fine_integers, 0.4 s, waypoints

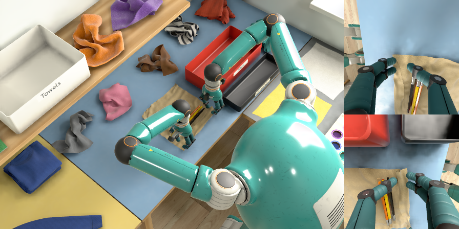R 426 -162 35, -1 0 -100, -100 -4 1, 19, tips 0 -19 145, 12 18 146, -12 17 146. L 416 48 33, 0 -1 -100, 100 4 0, 22, tips 0 20 146, 12 -19 147, -12 -19 146. Base. Camera -223 768 1614, 39 -41 -82, -76 -65 -4
42612,-16231,3522,22606,-21757,-151,1890,0,-1857,14535,1152,1786,14646,-1151,1700,14638,41612,4777,3255,21699,22660,-47,2217,0,2013,14567,1152,-1940,14681,-1151,-1889,14648,0,0,0

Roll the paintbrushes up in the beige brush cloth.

42538,-16556,2130,22629,-21680,-187,1931,0,-1933,14535,1152,1798,14641,-1152,1689,14643,41604,4808,2051,21597,22760,-44,2147,0,2007,14572,1151,-1951,14643,-1152,-1925,14658,2,2,0
